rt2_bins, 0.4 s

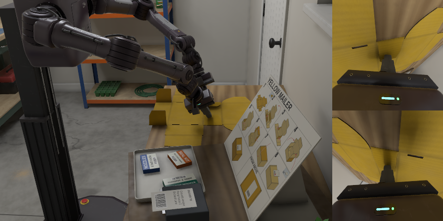R 608 40 28, 38 42 -82, -91 -1 -42, 0. L 607 168 28, 38 -42 -82, 91 1 42, 0. Base. Camera 640 -1331 728, -14 89 -44, 99 12 -5

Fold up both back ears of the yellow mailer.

0 129 115 145 120 131 125 255 128 141 146 136 131 131 255 128 128 128
